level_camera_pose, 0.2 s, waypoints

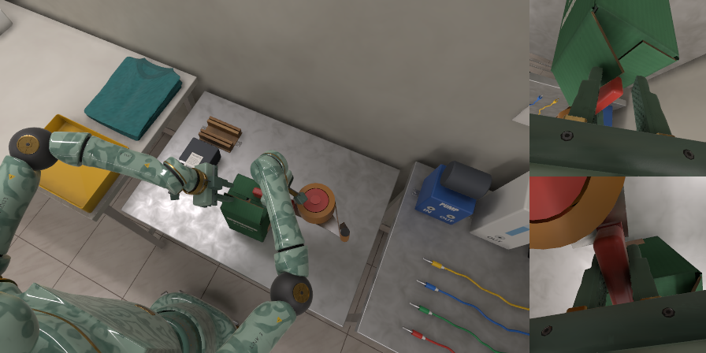R 36 905 313, 19 98 -9, -41 0 -91, 22. L -124 871 336, 54 83 11, -3 -11 99, 32. Base. Camera 1887, -2 91 41, 100 2 0
R509726328519598491459500409022 L469718334554583511497489599032 B500500500

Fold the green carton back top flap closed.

R509726328521597490459500409000 L471723339550586502498499600032
